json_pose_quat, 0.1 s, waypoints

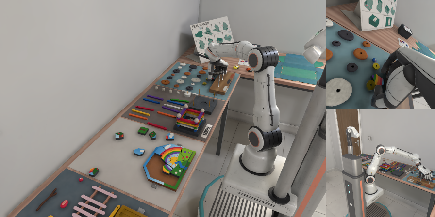R 466 -505 10, 6 -4 -100, -10 -99 3, 27, tips 23 31 154, 24 97 157, 9 62 106, -14 57 94, -30 56 84. Camera 87 960 787, 38 -73 -57, -89 -46 -1
{"arm": {"position": [0.466, -0.505, 0.010], "rotation": [0.018, 0.998, -0.049, 0.033], "gripper": 0.027, "thumb": [0.023, 0.031, 0.154], "index": [0.024, 0.097, 0.157], "middle": [0.009, 0.062, 0.106], "ring": [-0.014, 0.057, 0.094], "little": [-0.030, 0.056, 0.084]}}

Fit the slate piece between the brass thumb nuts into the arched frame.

{"arm": {"position": [0.467, -0.503, 0.016], "rotation": [0.018, 0.998, -0.051, 0.033], "gripper": 0.028, "thumb": [0.023, 0.030, 0.156], "index": [0.024, 0.098, 0.156], "middle": [0.009, 0.062, 0.105], "little": [-0.030, 0.056, 0.083]}}
